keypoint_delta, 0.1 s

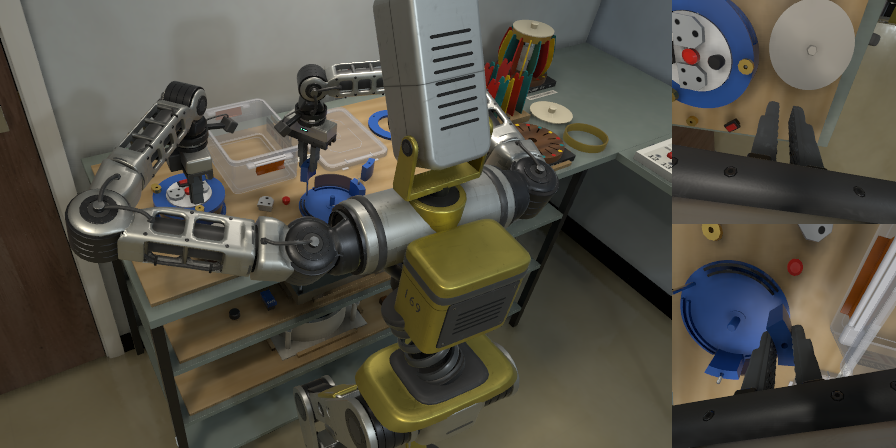R -9 775 1074, 0 100 1, -87 -1 50, 17. L -225 722 876, 0 100 0, 46 0 -89, 12. Base. Camera 1705, 5 66 75, 100 -7 0

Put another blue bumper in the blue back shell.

R500506500485500508515500492 L500500500
